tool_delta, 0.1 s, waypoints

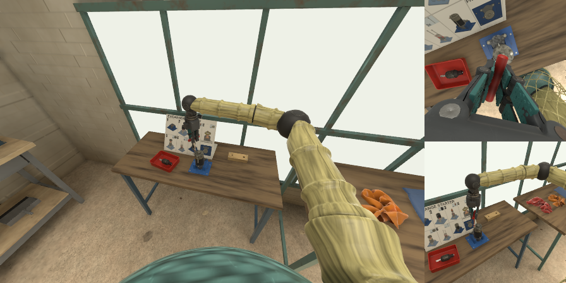R -114 552 682, 0 100 0, 61 0 -79, 14. Camera 830, 0 64 76, 100 0 0

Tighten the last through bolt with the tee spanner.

R499500500500500449486
